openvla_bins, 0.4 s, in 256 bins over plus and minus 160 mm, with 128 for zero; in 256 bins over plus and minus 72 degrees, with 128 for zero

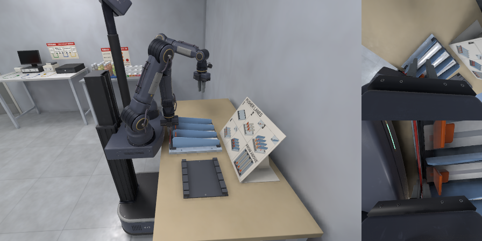R -66 84 1109, 4 86 50, 100 -5 1, 4. L 140 -205 1158, 4 86 50, 65 36 -67, 22. Base. Camera 1500, -4 -86 -50

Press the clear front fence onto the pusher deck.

128 128 128 128 128 128 38 128 128 128 128 128 128 50 128 128 128
